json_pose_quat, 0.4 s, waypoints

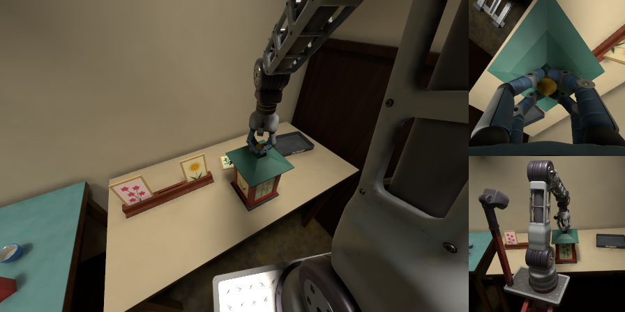R 707 11 1028, 1 0 -100, 41 91 0, 3, tips 19 -10 146, 18 9 146, -18 8 145, -18 -8 145. Base. Head -9 43. Camera 286 177 1402, 72 -12 -69, -16 -99 0
{"arm": {"position": [0.707, 0.011, 1.028], "rotation": [0.003, 0.208, 0.978, 0.001], "gripper": 0.003, "thumb": [0.019, -0.010, 0.146], "index": [0.018, 0.009, 0.146], "middle": [-0.018, 0.008, 0.145], "ring": [-0.018, -0.008, 0.145]}, "base": [0.000, 0.000, 0.000], "head": [-0.164, 0.755]}

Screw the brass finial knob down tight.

{"arm": {"position": [0.707, 0.011, 1.029], "rotation": [0.003, 0.579, 0.815, 0.003], "gripper": 0.000, "thumb": [0.018, 0.004, 0.139], "index": [0.018, -0.011, 0.136], "middle": [-0.018, -0.011, 0.135], "ring": [-0.018, 0.011, 0.136]}}
